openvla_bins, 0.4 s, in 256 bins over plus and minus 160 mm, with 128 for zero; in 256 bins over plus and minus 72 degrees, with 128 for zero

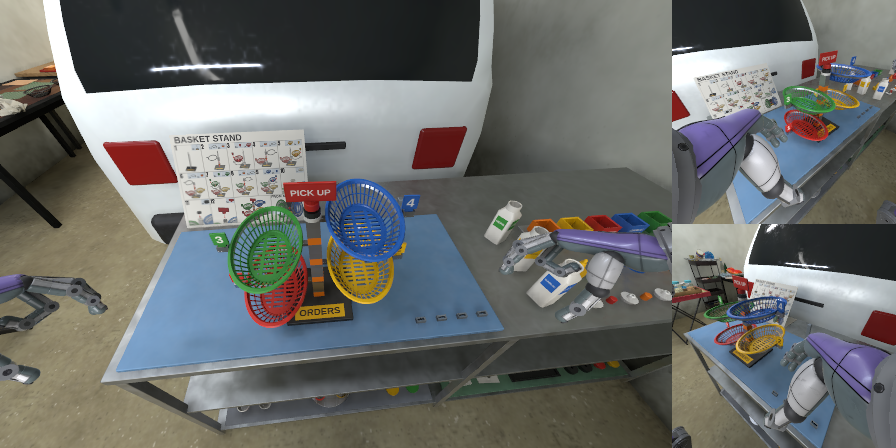R 301 97 383, -45 78 44, -44 -62 65, 73, tips 15 3 125, 24 91 126, 6 91 125, -10 40 66. L -358 148 332, 48 71 51, -24 67 -70, 73, tips 15 -3 125, 24 -91 126, 6 -91 125, -10 -40 66. Base. Head -6 44. Camera 1390, 0 -72 -69

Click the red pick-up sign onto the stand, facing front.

done
